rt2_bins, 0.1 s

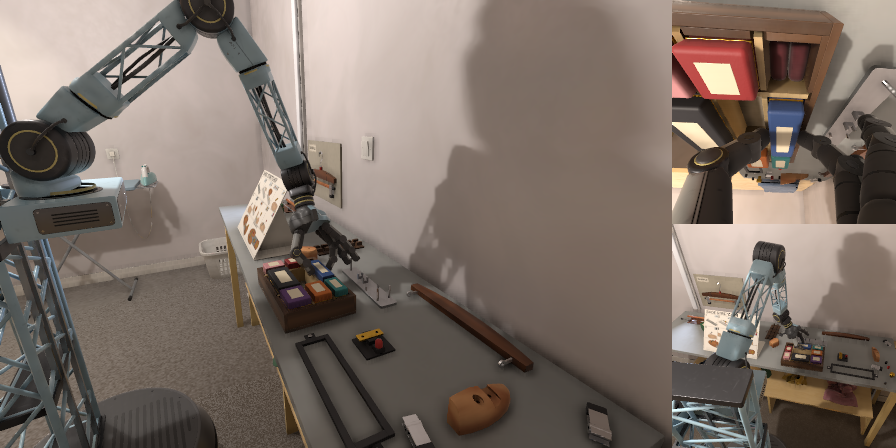R 632 -259 76, -3 -51 -86, 100 -7 1, 33, tips 0 -30 176, 30 103 173, 0 26 178, -30 103 172. Camera 251 -1014 463, 48 83 -30, 86 -51 -2

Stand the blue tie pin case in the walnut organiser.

0 128 128 128 128 128 128 224 128 126 129 128 132 126 128 131 130 128 131 126
